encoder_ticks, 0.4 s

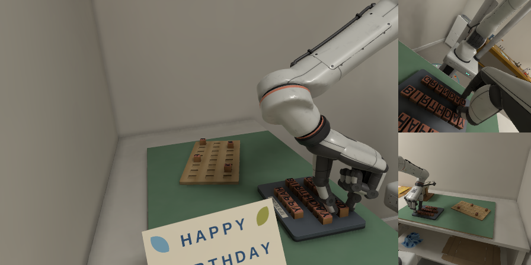R joints -2 21 95 -36 127 144, 469 31 51, -2 4 -100, -99 15 3, 10, tips 20 43 177, 23 84 178, 10 64 88, -14 61 79, -31 59 72. Torso joints 410. Base. Camera 890 456 431, -25 -91 -34, -95 30 -9
2023,2288,3131,1635,3490,3683,10,20,43,177,23,84,178,10,64,88,-14,61,79,-31,59,72,410,0,0,2048

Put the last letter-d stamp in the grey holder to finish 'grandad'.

2020,2269,3130,1616,3521,3670,27,21,33,176,22,99,178,9,63,97,-14,58,87,-30,56,79,410,0,0,2048
